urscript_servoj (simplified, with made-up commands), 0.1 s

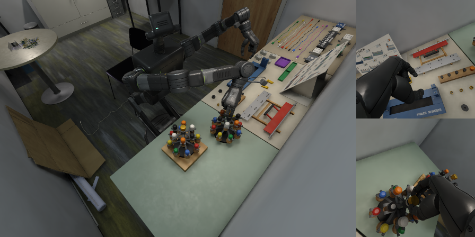R joints 120 -11 -105 50 -90 115 -52, 563 7 211, 0 0 -100, 23 -97 0, 20, tips 16 30 124, 24 64 125, 7 66 126, -10 42 57, -22 41 52. L joints 125 89 -79 116 93 -89 40, 400 399 279, 3 -20 -98, -99 -15 0, 21, tips 15 -22 124, 15 -72 126, 6 -43 74, -10 -40 66, -21 -39 59. Torso joints 203. Base. Camera 789 -553 913, -46 40 -80, 71 70 -6
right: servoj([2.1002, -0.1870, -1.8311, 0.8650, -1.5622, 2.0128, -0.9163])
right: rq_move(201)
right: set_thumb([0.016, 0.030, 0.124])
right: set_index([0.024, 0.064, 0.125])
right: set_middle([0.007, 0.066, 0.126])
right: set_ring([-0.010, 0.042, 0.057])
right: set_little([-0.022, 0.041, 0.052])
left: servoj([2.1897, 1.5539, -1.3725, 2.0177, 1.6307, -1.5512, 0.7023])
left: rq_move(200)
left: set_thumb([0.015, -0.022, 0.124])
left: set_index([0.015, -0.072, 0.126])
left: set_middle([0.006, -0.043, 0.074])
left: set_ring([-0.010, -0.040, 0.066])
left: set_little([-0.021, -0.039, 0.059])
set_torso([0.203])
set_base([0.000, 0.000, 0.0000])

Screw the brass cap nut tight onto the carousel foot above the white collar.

right: servoj([2.1016, -0.1831, -1.8293, 0.8744, -1.5613, 2.0107, -0.9190])
right: rq_move(240)
right: set_thumb([0.016, 0.032, 0.124])
right: set_index([0.024, 0.063, 0.125])
right: set_middle([0.006, 0.065, 0.125])
right: set_ring([-0.011, 0.043, 0.056])
right: set_little([-0.021, 0.041, 0.052])
left: servoj([2.1897, 1.5552, -1.3725, 2.0178, 1.6313, -1.5509, 0.7015])
left: rq_move(201)
left: set_index([0.015, -0.071, 0.126])
left: set_middle([0.007, -0.044, 0.074])
left: set_little([-0.022, -0.039, 0.059])
set_base([0.000, 0.000, 0.0003])
